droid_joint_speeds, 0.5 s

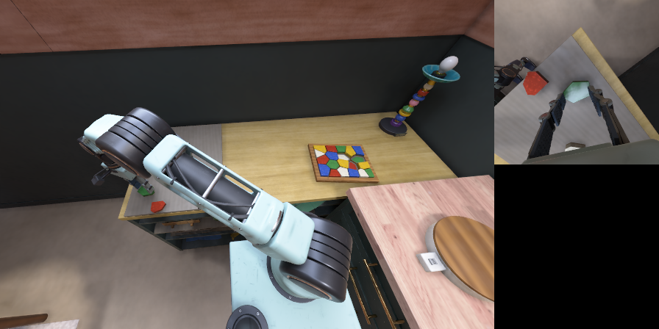R joints -58 63 -5 60 5 56 77, 393 537 876, 0 0 -100, 41 91 0, 55. Torso joints 414. Base. Head -6 54. Camera -8 128 1540, 58 -6 -81, -10 -100 0

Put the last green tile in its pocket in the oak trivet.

[0.00, 0.05, 0.00, -0.01, 0.00, -0.04, 0.00, 0.39, 0.000, 0.000, 0.000, 0.000, 0.00, 0.00]
